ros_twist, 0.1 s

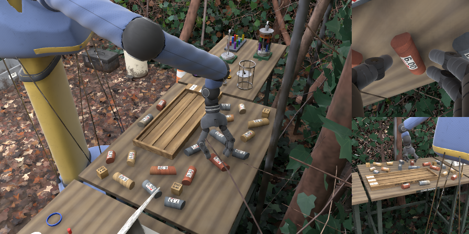R 742 -493 52, 10 -46 -88, 98 20 0, 56, tips 0 -40 176, 15 39 178, -15 38 178. Base. Camera 605 -1410 953, -3 79 -61, 100 1 -4

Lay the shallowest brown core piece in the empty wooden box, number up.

twist: {linear: {x: 0.002, y: -0.026, z: -0.050}, angular: {x: 0.00, y: 0.00, z: 0.00}}
gripper: {position: 0.056}
thumb: {thumb_x: 0.000, thumb_y: 0.000, thumb_z: 0.000}
index: {index_x: 0.000, index_y: 0.000, index_z: 0.000}
middle: {middle_x: 0.000, middle_y: 0.000, middle_z: 0.000}
cmd_vel: {linear: {x: 0.000, y: 0.000}, angular: {z: 0.00}}
